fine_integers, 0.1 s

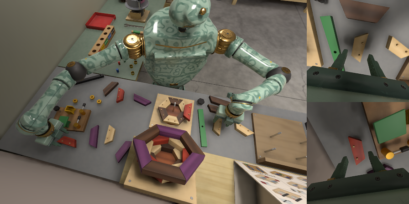R 518 -623 72, -1 -1 -100, -94 33 0, 56. L 492 192 72, 0 -1 -100, 43 90 0, 55. Base. Camera 759 -179 790, -50 3 -87, 7 100 -1
51832,-62296,7156,18083,-25598,18,5593,49223,19162,7209,6927,30598,-91,5545,0,0,0

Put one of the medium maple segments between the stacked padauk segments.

51820,-62314,7102,18066,-25592,-56,5593,49221,19157,7214,6929,30597,-87,5545,0,2,2
